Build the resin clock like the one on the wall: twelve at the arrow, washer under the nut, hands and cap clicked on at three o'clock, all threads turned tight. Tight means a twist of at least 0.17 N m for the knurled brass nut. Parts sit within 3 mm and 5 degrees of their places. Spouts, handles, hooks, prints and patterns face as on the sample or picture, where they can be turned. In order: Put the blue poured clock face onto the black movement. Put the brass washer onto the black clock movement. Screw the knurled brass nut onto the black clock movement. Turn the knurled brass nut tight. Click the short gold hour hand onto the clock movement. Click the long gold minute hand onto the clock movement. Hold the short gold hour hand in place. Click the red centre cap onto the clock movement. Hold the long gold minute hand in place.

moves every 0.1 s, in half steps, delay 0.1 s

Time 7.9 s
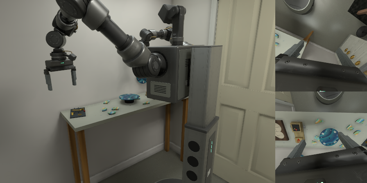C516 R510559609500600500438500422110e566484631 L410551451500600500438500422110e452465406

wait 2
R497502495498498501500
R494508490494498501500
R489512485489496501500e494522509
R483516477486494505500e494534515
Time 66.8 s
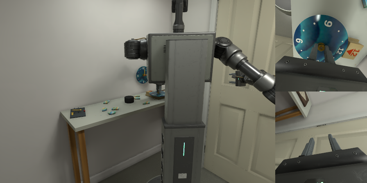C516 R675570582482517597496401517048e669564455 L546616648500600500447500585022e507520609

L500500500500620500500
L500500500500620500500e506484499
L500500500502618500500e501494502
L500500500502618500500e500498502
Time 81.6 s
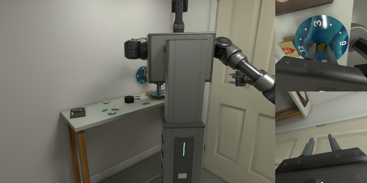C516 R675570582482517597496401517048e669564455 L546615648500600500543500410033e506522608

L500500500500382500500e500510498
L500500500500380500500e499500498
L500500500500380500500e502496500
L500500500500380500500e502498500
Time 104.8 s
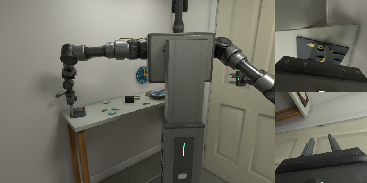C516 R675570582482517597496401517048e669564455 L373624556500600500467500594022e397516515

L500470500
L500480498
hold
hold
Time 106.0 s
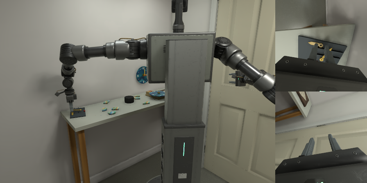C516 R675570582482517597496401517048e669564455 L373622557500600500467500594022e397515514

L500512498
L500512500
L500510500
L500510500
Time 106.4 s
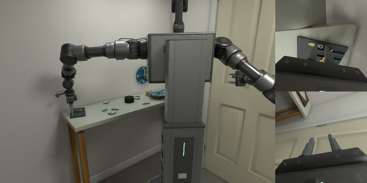C516 R675570582482517597496401517048e669564455 L373624556500600500467500595022e397515515

L500510500
L500508500
L500506500
hold
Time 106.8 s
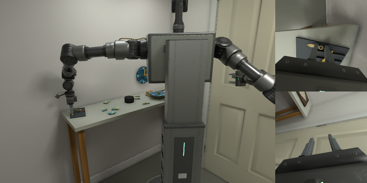C516 R675570582482517597496401517048e669564455 L373626556500600500467500594022e397516516

L500500500
hold
hold
hold
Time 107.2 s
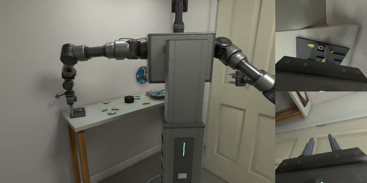C516 R675570582482517597496401517048e669564455 L373626556500600500467500594022e397516516

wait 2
L500498500
L502488500
L502476500
L502470500
L500470500
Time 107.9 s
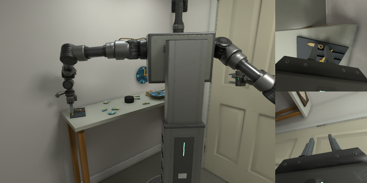C516 R675570582482517597496401517048e669564455 L373624556500600500467500595022e397515514

L500480500
hold
L500500500498500500500
hold
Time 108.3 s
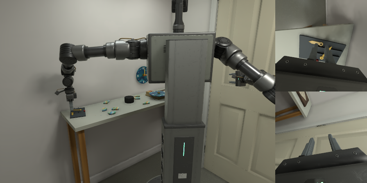C516 R675570582482517597496401517048e669564455 L373619556500600500467500595022e397515512

hold
L500502500
L500504500
L500508500
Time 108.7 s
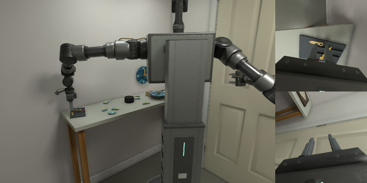C516 R675570582482517597496401517048e669564455 L373620556500600500467500595022e397515512

L500510500
L500512500
L500512500
L500510500
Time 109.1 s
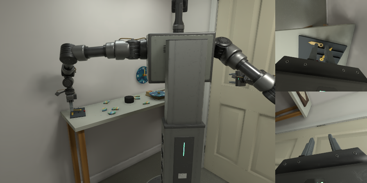C516 R675570582482517597496401517048e669564455 L373621556500600500467500595022e397515514

L500510500
L500510500
L500510500
L500510500
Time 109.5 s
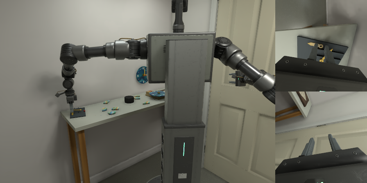C516 R675570582482517597496401517048e669564455 L373624556500600500467500595022e397515515

L500510500
L502508500
L502506500
L500504500
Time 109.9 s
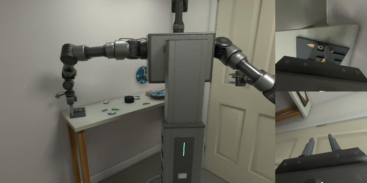C516 R675570582482517597496401517048e669564455 L373626556500600500467500594022e397516516

L500500500
hold
hold
hold
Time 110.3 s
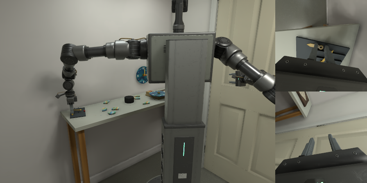C516 R675570582482517597496401517048e669564455 L373626556500600500467500595023e397516517

hold
hold
L500488500
L500474500
L500468500
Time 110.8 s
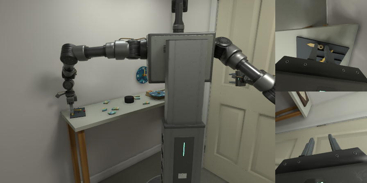C516 R675570582482517597496401517048e669564455 L373624557500600500467500595022e397516516

L498470500
L499480498
L500492500
hold
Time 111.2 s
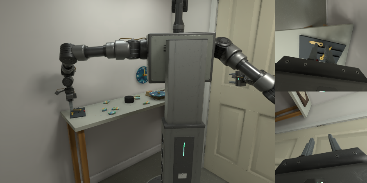C516 R675570582482517597496401517048e669564455 L373619556500600500467500595022e397515512

hold
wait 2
L500502500
L500506500
L500510500
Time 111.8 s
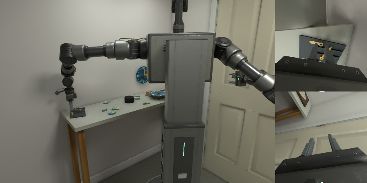C516 R675570582482517597496401517048e669564455 L373619556500600500467500595022e397515513

L500512500
L500512500
L500510500502502500500
L500510500
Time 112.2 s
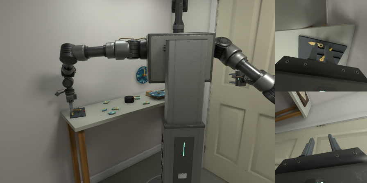C516 R675570582482517597496401517048e669564455 L373622556500600500467500595022e397515514

L500510498
L500510500
L500510500
L500510500
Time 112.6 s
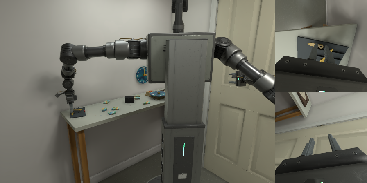C516 R675570582482517597496401517048e669564455 L373624556500600500468500595022e397515515

L502510500
L502508500
hold
L500500500
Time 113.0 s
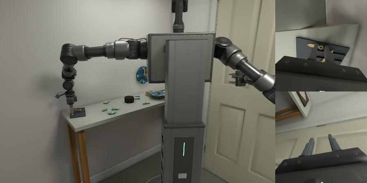C516 R675570582482517597496401517048e669564455 L373626556500600500468500595022e397516516

hold
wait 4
L500488500
L500474500500498500500
L500468500
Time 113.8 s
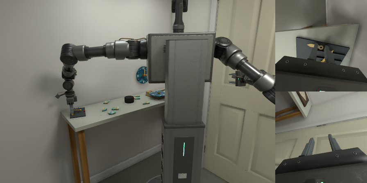C516 R675570582482517597496401517048e669564455 L373625556500600500468500595022e397515515

L500470500
L500480500
hold
hold
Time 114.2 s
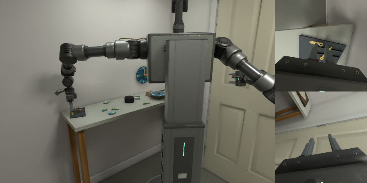C516 R675570582482517597496401517048e669564455 L373619556500600501467499595022e397515512

hold
L500506500
L500514500
L500522500498500500500
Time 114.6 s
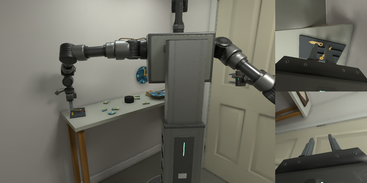C516 R675570582482517597496401517048e669564455 L373620556500600500467500595022e397515512

L500526500
L500524500
L500516500
L500510500
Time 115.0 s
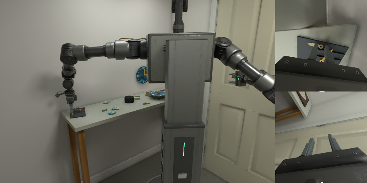C516 R675570582482517597496401517048e669564455 L373624556500600499467501595022e397515516

L500506498
hold
hold
hold
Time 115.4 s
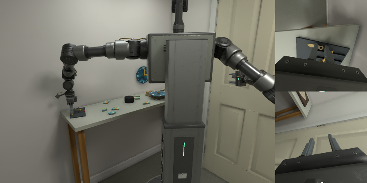C516 R675570582482517597496401517048e669564455 L373626556500600500467500595022e397516517

L500502500500500500497
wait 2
L500502502500500500497
L500502502500500500497
hold
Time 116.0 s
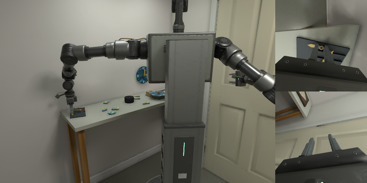C516 R675570582482517597496401517048e669564455 L373626556500600499467501595016e397516517

L500502500500500500497
hold
L500502500500500500497
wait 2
L500482500
L500458500500504500500
L504428501500522500500
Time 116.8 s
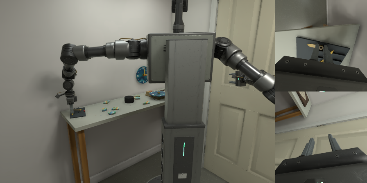C516 R675570582482517597496401517048e669564455 L373625556500600499467501595015e397515516

L513410505500544500500
L540414520500562498500
L570434536500572500500
L591462549500576500500
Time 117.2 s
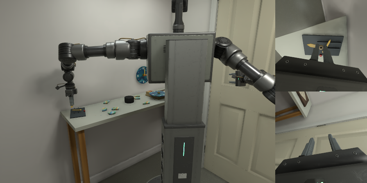C516 R675570582482517597496401517048e669564455 L376609558500600500492500600015e398513508

L600484553498574500500
L606498555498574500500
L606500553498574500500
L606500555500574498500
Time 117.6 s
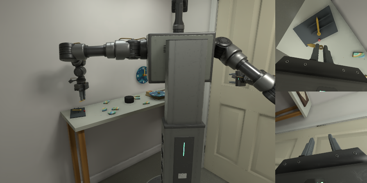C516 R675570582482517597496401517048e669564455 L395604568499600499543501590015e397513513

L606500555500574498500
L606500555500574498500
L606498555500574498500e511500589
L604498554500574500500e516492595
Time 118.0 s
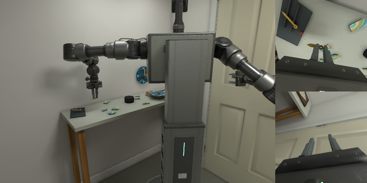C516 R675570582482517597496401517048e669564455 L416604579500600500582500557015e398514526

L604498554500574500500e526494603
L604500552500574500500
L606500553500572498500
L604500552500572500500
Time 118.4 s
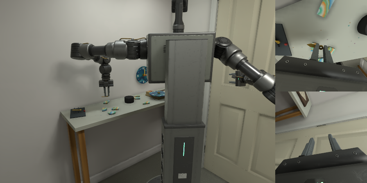C516 R675570582482517597496401517048e669564455 L437604590499600500600501508015e403513547

L604498554500572500500e557484611
L604498554500574500500e566480609
L604498554500574500500e572488602
L606500553498574500500e579496598
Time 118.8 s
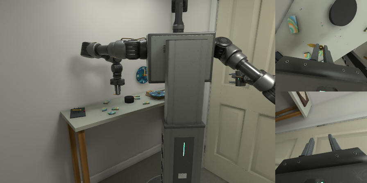C516 R675570582482517597496401517048e669564455 L461604602499600500588501452015e418511574

L606498553499574498500
L604498552500574498500
L604498554500574500500
L604498552500572500500
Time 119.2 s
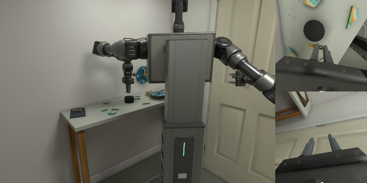C516 R675570582482517597496402517048e669564455 L479604612500600500558500418015e430510587

L604500552500572500500
L604500552500574498500
L604500554500574498500e605488549
L604498554502574500500
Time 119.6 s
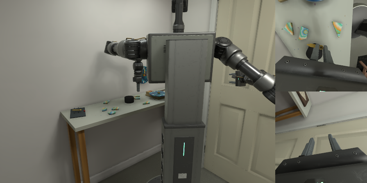C516 R675570582482517597496402517048e669564455 L500604623500600499511499401015e450510600

L602498554502574500500
L604496552500574500500
L604498552500574500500
L603500552502572499500
